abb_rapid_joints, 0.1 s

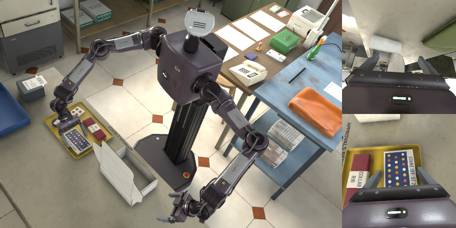R joints 79 22 -119 46 -38 51 -148, 597 -113 20, -12 64 -76, 98 18 0, 100. L joints 46 90 -60 80 -57 43 26, 455 472 148, 33 -61 -72, 88 47 0, 110. Torso joints 728. Base. Camera 930 785 1364, -50 -45 -74, -79 58 18
T_ROB_R: MoveAbsJ [79.2,22.3,-118.6,46.1,-37.7,51.3,-148.1], vmax, fine, tool0;
T_ROB_R: g_MoveTo 100.0;
T_ROB_L: MoveAbsJ [45.7,89.7,-60.3,80.2,-57.2,43.3,26.2], vmax, fine, tool0;
T_ROB_L: g_MoveTo 110.0;
Set_torso [728.4];
Set_base [0.0,0.0,0.0];

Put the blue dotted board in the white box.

T_ROB_R: MoveAbsJ [79.3,22.2,-118.7,45.9,-37.7,51.4,-148.2], vmax, fine, tool0;
T_ROB_R: g_MoveTo 75.0;
T_ROB_L: MoveAbsJ [45.7,89.6,-60.3,80.2,-57.2,43.3,26.2], vmax, fine, tool0;
Set_base [0.0,0.1,0.0];
